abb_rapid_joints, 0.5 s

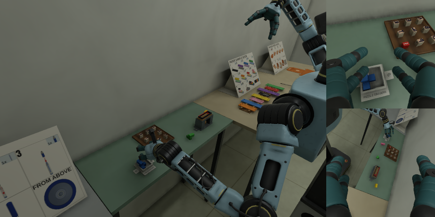R joints 120 50 -71 73 145 -103 17, 416 -174 564, -8 76 -64, 81 43 41, 112, tips 19 -66 131, 19 66 131, -19 66 131, -19 -66 131. L joints -28 33 34 116 61 -50 68, 460 457 92, 82 -8 -57, -10 -99 0, 41, tips 19 29 131, 19 -28 131, -19 -29 131, -19 29 131. Torso joints 751. Base. Camera -94 798 688, 68 -53 -51, -60 -80 2
T_ROB_R: MoveAbsJ [119.8,49.7,-70.5,73.2,145.3,-103.0,17.1], vmax, fine, tool0;
T_ROB_R: g_MoveTo 111.7;
T_ROB_R: Set_thumb [18.6,-65.8,131.2];
T_ROB_R: Set_index [18.6,65.7,131.2];
T_ROB_R: Set_middle [-18.6,65.7,131.2];
T_ROB_R: Set_ring [-18.6,-65.7,131.2];
T_ROB_L: MoveAbsJ [-28.1,32.7,34.3,116.1,60.7,-49.8,68.2], vmax, fine, tool0;
T_ROB_L: g_MoveTo 41.0;
T_ROB_L: Set_thumb [18.6,28.9,131.3];
T_ROB_L: Set_index [18.6,-28.3,131.5];
T_ROB_L: Set_middle [-18.6,-28.8,131.0];
T_ROB_L: Set_ring [-18.6,29.2,131.1];
Set_torso [750.8];
Set_base [0.0,0.0,0.0];

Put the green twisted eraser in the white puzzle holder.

T_ROB_L: MoveAbsJ [-24.8,41.2,30.0,113.5,82.1,-58.2,48.0], vmax, fine, tool0;
T_ROB_L: Set_thumb [18.6,28.9,131.7];
T_ROB_L: Set_index [18.6,-28.4,131.4];
T_ROB_L: Set_middle [-18.6,-28.4,131.1];
T_ROB_L: Set_ring [-18.6,29.3,131.1];
Set_base [0.2,0.0,0.0];
